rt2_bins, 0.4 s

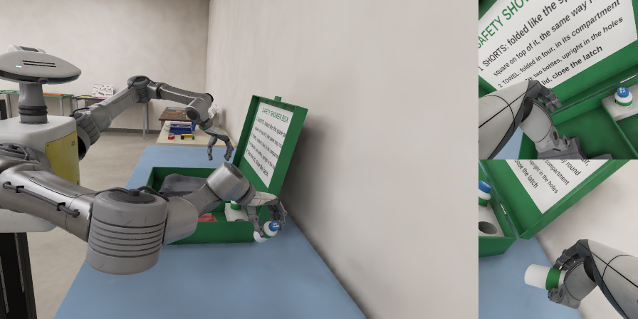R 720 -141 142, 30 -5 -95, 84 48 24, 37, tips 14 25 134, 25 77 135, 6 78 135, -12 72 131. L 623 348 224, 0 0 -100, -98 -18 0, 59, tips 12 -13 134, 25 -88 135, 7 -89 135, -11 -89 131. Base. Camera 464 -874 557, 19 95 -26, 98 -18 8

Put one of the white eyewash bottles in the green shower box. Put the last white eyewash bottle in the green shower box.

0 115 140 136 94 112 149 201 128 128 128 128 128 128 128 128 128 128 128 128 128 128 128 128 128 128 111 128 128 128 128 128 128 128 128 128 128 128 128 128 128 128
